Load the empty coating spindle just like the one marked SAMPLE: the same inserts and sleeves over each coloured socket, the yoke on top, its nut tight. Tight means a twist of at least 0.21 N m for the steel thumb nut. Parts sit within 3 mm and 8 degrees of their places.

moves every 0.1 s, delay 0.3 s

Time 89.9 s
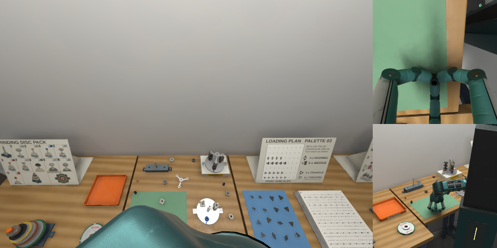C547 R448718276500600500441500419009t500485636i511507636m491505636e498653239 E550546

R544474515500504500500
R547477516500504499500
R547480516501505499500
R547481516501505499500
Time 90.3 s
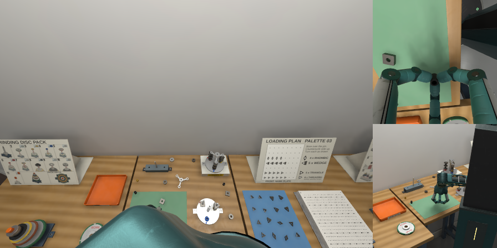C547 R460707280499600499436499423009t500485636i511507636m491505636e506653236 E550546

R548483516500505500500
R549484517500504500500
R550486517501504499500
R550487517501505499500
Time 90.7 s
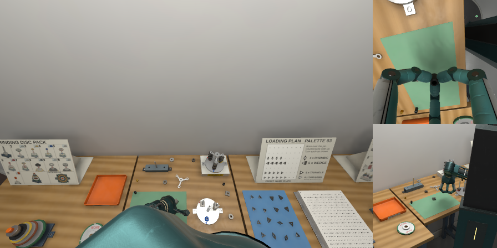C547 R480698286500600500431499428009t500485635i511507636m491505636e514653229 E550546

R550488518501505499500
R549489518501504499500
R544492516500504499500
R537496514500504499500
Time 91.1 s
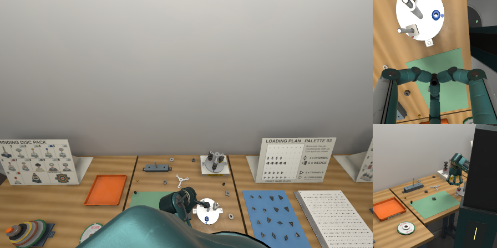C547 R502692292499600500426499433009t500485635i511507636m491505636e514652222 E550546

R525502510
R514506506501501499500
hold
Ri495496496m505496496
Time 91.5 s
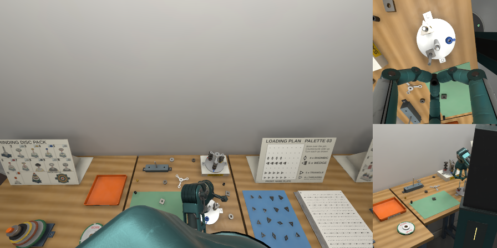C547 R520689298499600499422499437009t500485635i511507636m491505636e509653224 E550546

hold
hold
R501508501499500500500
R501516501498500501500
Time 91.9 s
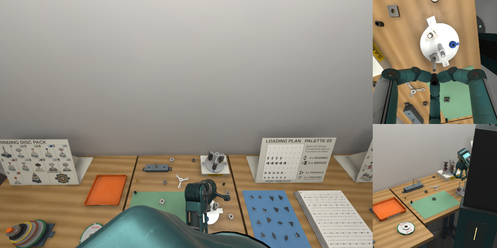C547 R522691299500600500422500437009t500485635i511507636m491505636e508653225 E550546

R500516500498500501500
R500513500i495496496m505496496
R500514500i495495496m505496496
R500517499i495495496m505496496
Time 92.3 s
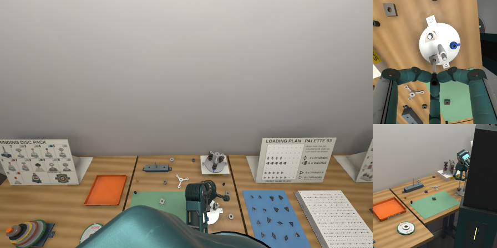C547 R522695299499600498422498437009t500485635i511507636m491505636e508653225 E550546

R500523499i495495496m505496496
R500527500i495495496m505496496
R500525500i495495496m505496496
R500519500i495495496m505496496
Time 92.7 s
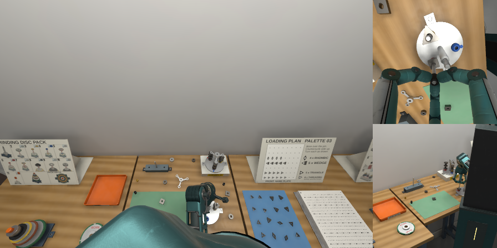C547 R522702299499600498422498437009t500485635i511507636m491505636e508653224 E550546

R500513500i495495496m505496496
R500508500i495495496m505496496
R500504500i495495496m505496496
Ri495495496m505496496
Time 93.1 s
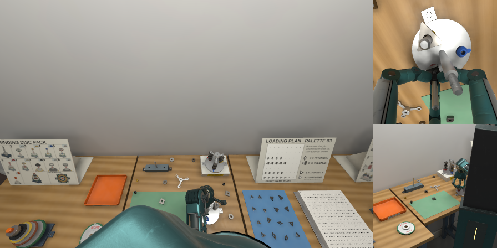C547 R522712299499600498422498437009t500485635i511507636m491505636e508653223 E550546

Ri495495496m505496496
Ri495495496m505496496
Rt500503498i496496497m504497497
R500500500t500501499i499499499m501499499
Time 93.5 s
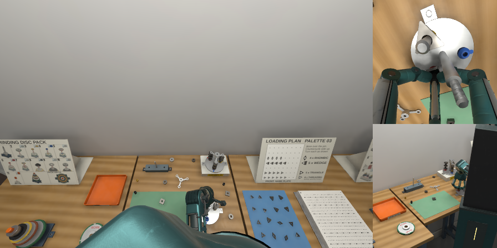C547 R522713299499600498422498437009t500485635i511507636m491505636e508653223 E550546

R500501500t500499500i501500500m499500500
Rt500499500i501501500m499501500
Rt500498500i502501500m498501500
Rt500498500i502501500m498501500
R500497500t500494500i505503500m494504500
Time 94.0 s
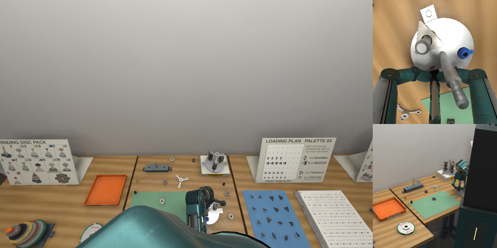C547 R522714299499600498422498437011t500484636i512507636m490506636e508653223 E550546

R500489500501500500500t500489500i509505500m488507500
R500479500502500499500t500487501i512507500m485508500
R500465500
R502455500t500496501
R513458505500502500500t500499500
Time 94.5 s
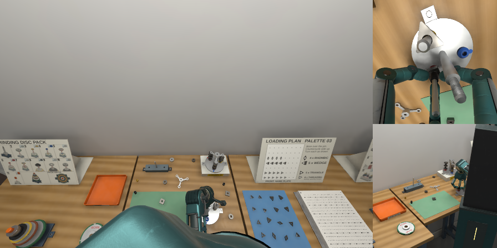C547 R522712299499600498422498437025t500477636i517510636m484509636e508652223 E550546

R526469511500504500500i501501500
R538489516500505500500
R546507519499506500500
R547519518499506500500
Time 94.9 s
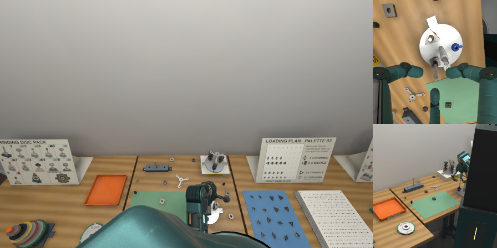C547 R524695300500600500422500438046t500468637i526515636m473515636e508653225 E550546

R545525518500506499500
R542531516501506499500
R539534515501506499500
R531536512500505499500
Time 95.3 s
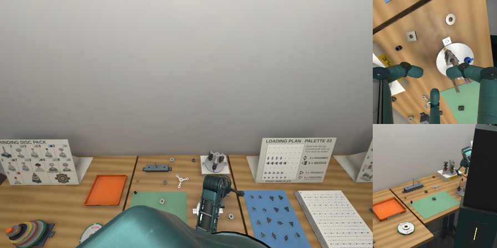C547 R542695306499600499417499445046t500468637i527516636m473516636e508653236 E550546

R523536509500504499500
R513529505501503499500
R505520503501502499500
R500511500
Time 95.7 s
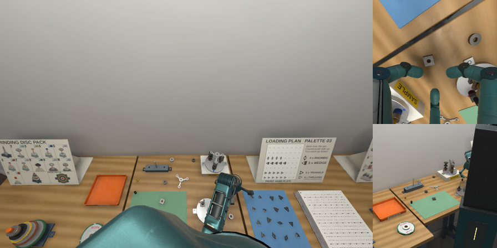C547 R559709312499600499412499452046t500468637i527516636m473516636e513653245 E550546

hold
hold
hold
R500507501t500502500i498499500m502499500
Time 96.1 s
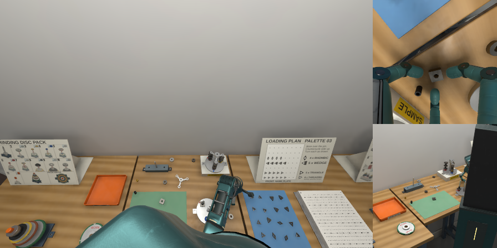C547 R562718313500600500411499455046t500468637i527516636m473516636e515652248 E550546

R500513501t500504500i496498500m504498500
R500511500m504498500
Rt500505500i496498500m504498500
R500501500t500504500i496498500m504498500
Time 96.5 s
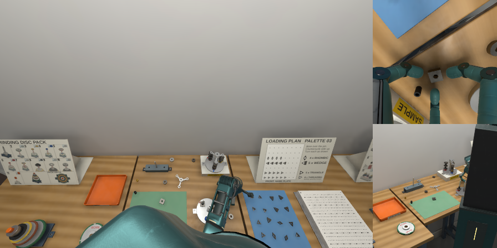C547 R562720313500600500411500455045t500469637i527515636m473515636e515652248 E550546

Rt500504500i496498500m504498500
Rt500503500i496498500m504498500
Rt500503500i496498500m504498500
Rt500503500i496498500m504498500
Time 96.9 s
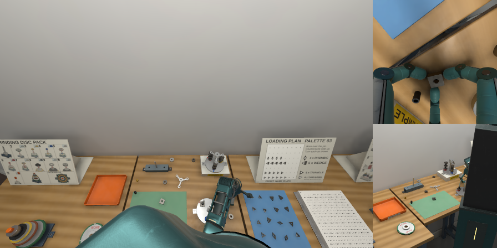C547 R562722313500600500411500455034t500474636i522513636m478513636e516652249 E550546

Rt500499500i499500500m501500500
Rt500501498i496498497m504498497
Rt500504497i493496495m507496495
Rt500506497i492495495m508495495
hold
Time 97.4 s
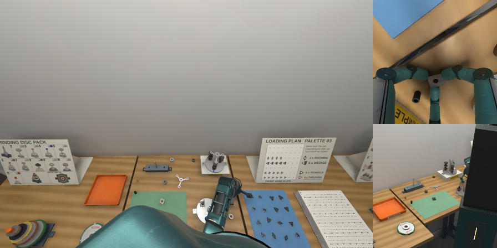C547 R562722314500600500411500455027t500477637i519511637m481511637e516652249 E550546

hold
R500496500
R500491500500499500500
R499484499500498500500
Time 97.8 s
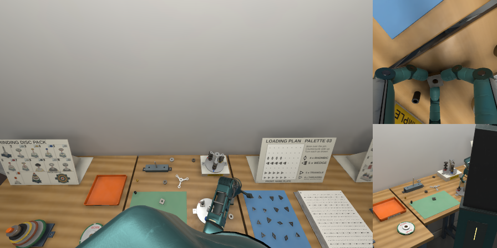C547 R562723313500600500411500455026t500478636i518510636m482510636e516652249 E550546

R497477499500497500500
R489469496500496500500
R480462492500495500500
R472462489500494500500
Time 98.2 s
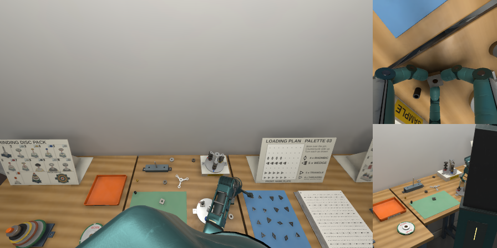C547 R562719313500600500412500453025t500477636i518510636m483510636e515652248 E550546

R467466487500493500500
R463471485500493500500
R460474484499494501500
R457478483499494501500
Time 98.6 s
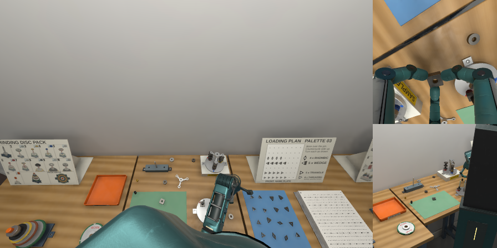C547 R554704310501600500415501447025t500477636i518510636m483510636e511653241 E550546

R457483483500494501500
R461489484500494501500
R468495487499495501500
R480502492
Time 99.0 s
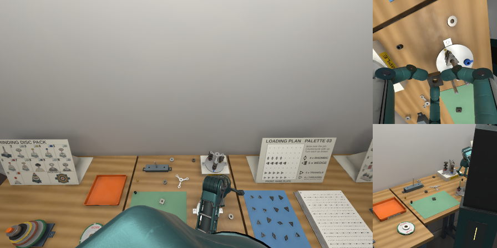C547 R537693304501600500421501439025t500477636i518510636m483510636e507653232 E550546

R490506497500499501500
R496505499
R499502500i493495495m506495495
Ri494495495m506495495
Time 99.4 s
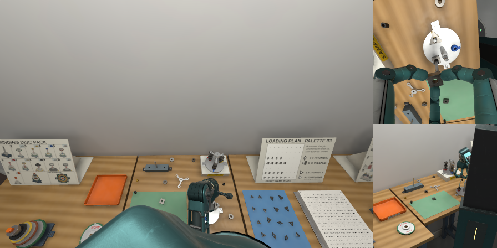C547 R524690299501600500425501434025t500477636i518510636m483510636e508653225 E550546

R500500500i494495495m506495495
R500501500i494495495m506495495
R500508500498499502500i494494495m506495495
R501514500498499504500i494494495m506495495
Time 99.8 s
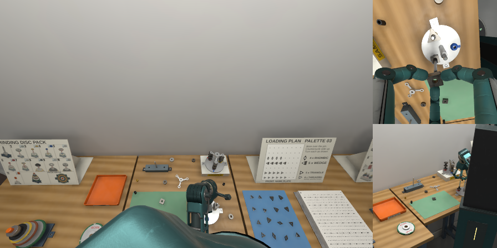C547 R523691299500600500425500434025t500477636i518510636m483510636e508653224 E550546

R501515500i494494495m506495495
R500514499499500501500i494494495m506495495
R499515499i494494495m506494495
R499518500i494494495m506494495
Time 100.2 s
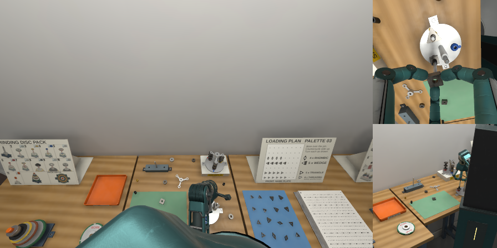C547 R523696299497600499426496433025t500477636i518510636m483510636e507653224 E550546

R499521500i494494495m506494495
R500521500i494494495m506494495
R500517500i494494495m506494495
R500511500i494494495m506494495
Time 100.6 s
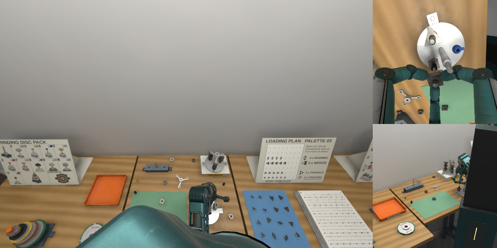C547 R523703299496600498426495433026t500477636i518510636m483510636e507653223 E550546

Ri494494495m506494495
R500501500i494494495m506494496
Ri494494495m506494496
Ri494494495m506494496
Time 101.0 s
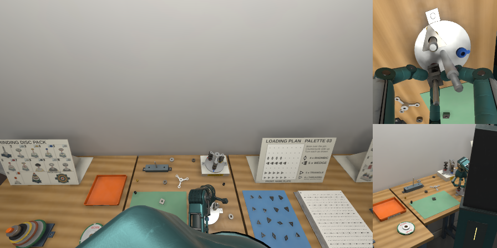C547 R523709299496600498426495433026t500477636i518510636m483510636e507652223 E550546

Rt500504498i495495497m504495497
R500500500t500501499i498498499m502498499
R500501500t500499500i501500500m499500500
Rt500499500i501501500m499501500
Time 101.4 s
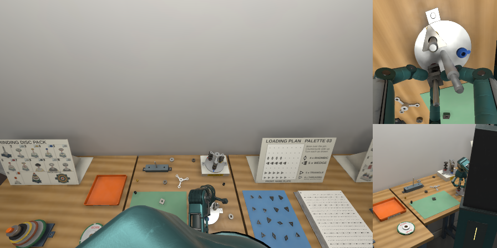C547 R523709299496600498426496433026t500477636i518510636m483510636e507652223 E550546

Rt500498500i502501500m498501500
R500499500t500497500i502501500m498501500
R500497500t500496500i503502500m497502500
R500490500502500498500t500498500i504502500m496502500
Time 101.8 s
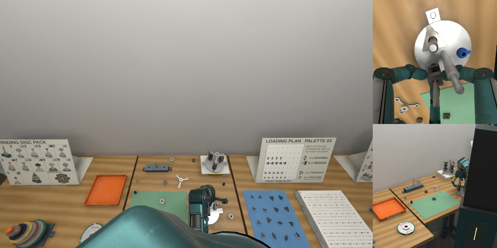C547 R523710299496600498426496433028t500476636i519511636m481511636e507652223 E550546

R500480500502500496500
R499467500501500497500
R503459502
R515467512500502500500
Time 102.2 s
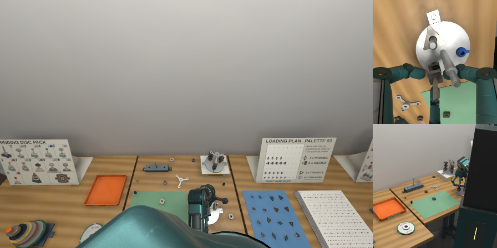C547 R523707299498600499426498433036t500472636i522513636m478513636e507652222 E550546

R529483523500503500500
R536500530499503500500
R538512532500503500500
R538520530500504500500
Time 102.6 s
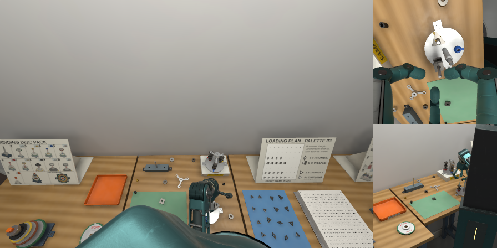C547 R527692302500600500424500434038t500472636i523513636m477513636e508653226 E550546

R537523528500504499500
R535526528501503499500
R532529526501503499500
R527531522501503499500
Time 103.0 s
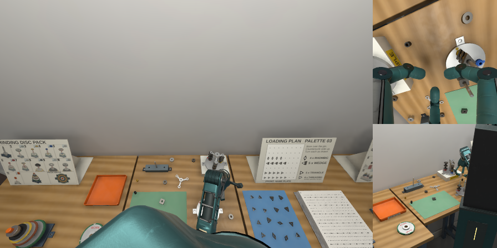C547 R543698314499600499421499438038t500472636i523513636m477513636e510653240 E550546

R521530518501503499500
R512524511
R505517504
R501509500
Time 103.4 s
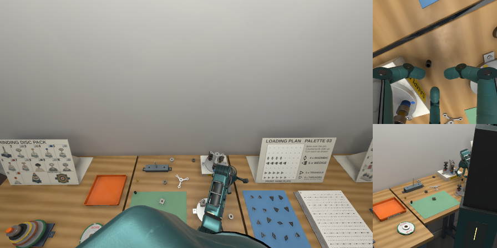C547 R557710325500600499419499442038t500472636i523513636m477513636e516651253 E550546

hold
hold
hold
R499509500t500504500i498499500m502499500
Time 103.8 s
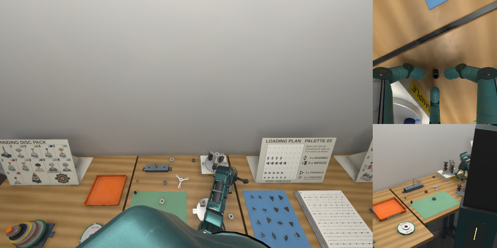C547 R559716327500600500418500443038t500472636i523513636m477513636e518650257 E550546

R499517500t500506500i496498500m504498500
R500514500m504498500
R500506500t500503500i496498500m504498500
R500502500t500502500i496498500m504498500
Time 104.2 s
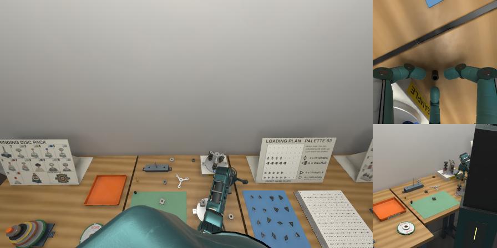C547 R559719326500600500418500443035t500475636i523513636m478513636e518650257 E550546

Rt500503500i496498500m504498500
Ri496498500m504498500
Rt500503500i496498500m504498500
Rt500503500i496498500m504498500
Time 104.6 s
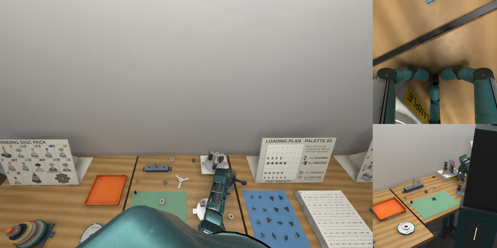C547 R559722326500600500418500443025t500479636i518510636m482510636e518650257 E550546

Rt500504500i496498500m504498500
Rt500504500i496498500m504498500
Rt500504500i496498500m504498500
Rt500499500i499500499m501499499
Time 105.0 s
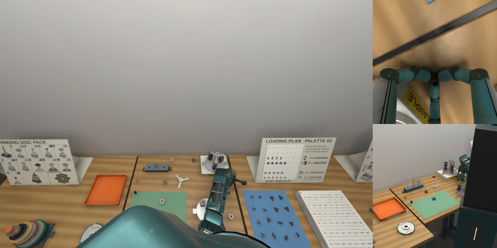C547 R559722327500600500418500443015t500483636i513508636m487508636e518650257 E550546

Rt500501498i497498497m503498497
Rt500503497i494497495m506497495
Rt500505497i493496495m506496495
hold
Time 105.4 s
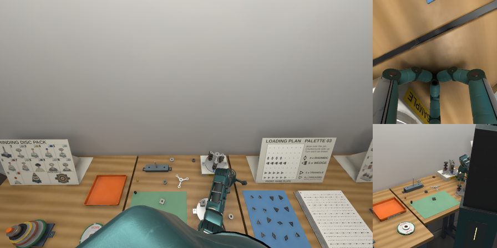C547 R559722327500600500418500443011t500485637i512507637m489506637e518650257 E550546

Ri494497496
Rt500503498
R500496500
R500491500
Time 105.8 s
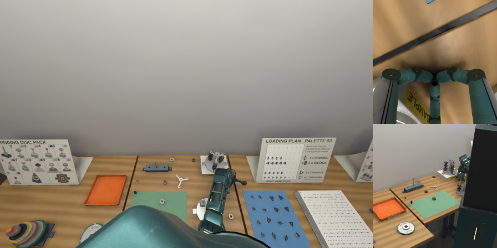C547 R559722326500600500418500443009t500486635i511506636m490506635e518650257 E550546

R498485498
R494479495
R486471489
R478466482
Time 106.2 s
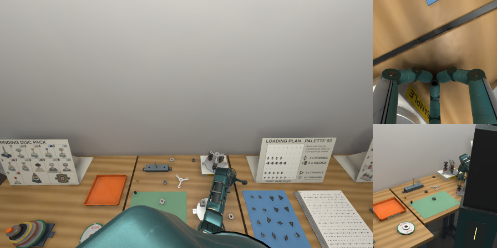C547 R559719326500600500418501443009t500486635i511506636m490506635e518650257 E550546

R471467477
R468470475
R466473473499500501500
R465475472
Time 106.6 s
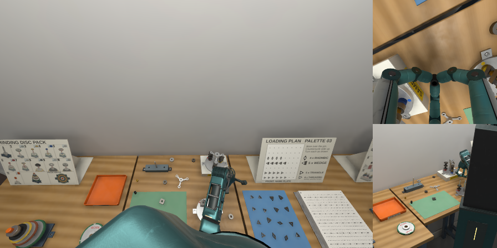C547 R552706321501600501418501443009t500486635i511506636m490506635e514652250 E550546

R464478472
R464481472
R467486474
R473491478
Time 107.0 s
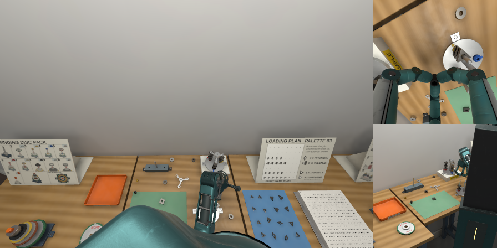C547 R537695310501600501418501443009t500486635i511506636m490506635e509653238 E550546

R482499486
R491505493
R497505498
R499502500
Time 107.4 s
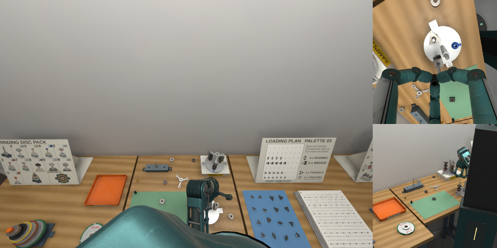C547 R524689300501600501418501443009t500486635i511506636m490506635e508653228 E550546

hold
hold
R500508500
R501515500
R501516500
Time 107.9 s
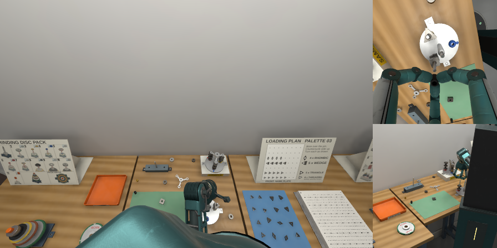C547 R522691299500600500418500443009t500486635i511506636m490506635e508653226 E550546

R500513500
R500514499
R500516500
R500517500
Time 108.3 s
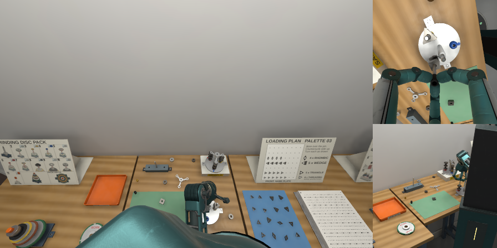C547 R522696299500600500418500443009t500486635i511506636m490506635e508653225 E550546

R500516500
R500512500
R500508500
hold
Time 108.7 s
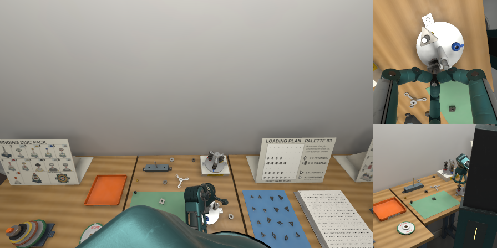C547 R522703299500600500418500443009t500486635i511506636m490506635e508653223 E550546

hold
R500500500
hold
Ri496497497m504497498
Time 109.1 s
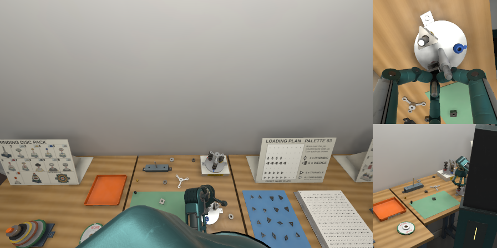C547 R522706299500600500418500443009t500486635i511506636m490506635e508653223 E550546

R500501500t500501499i498499499m501499499
Rt500499500i501500500m499500500
Rt500499500m499501500
Rt500498500i502501500m499501500
Rt500497500i502501500m498501500
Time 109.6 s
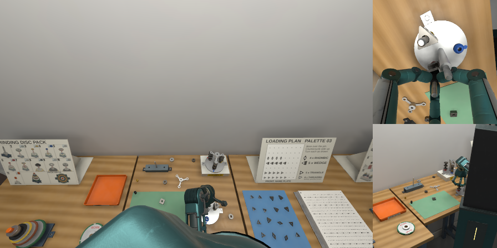C547 R522707299500600500418500443010t500485635i511506636m489506636e508653223 E550546

R500497500t500494500i506503500m494503500
R500489500t500489500i510506500m489506500
R498480500t500487502i513507500m487508500
R490473501500501500500
R479473502500502500500t500496501
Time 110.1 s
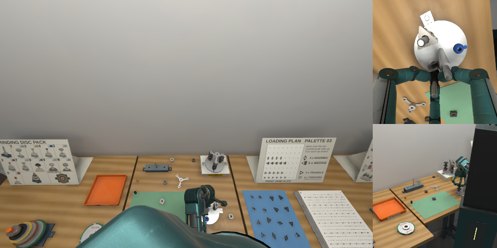C547 R522706299500600500418500443018t500481635i514508636m486508636e508653223 E550546

R465485503500504500500
R453500504499505500500t500500499
R447509505499506500500
R447514505499506501500
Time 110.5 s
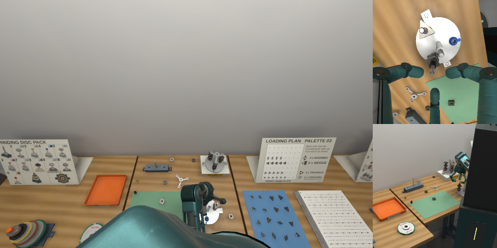C547 R518696299500600501417500444045t500469637i526515636m474515636e509653225 E550546

R447516505500506501500
R448518505500505501500
R450521505500505501500
R453525504499506501500
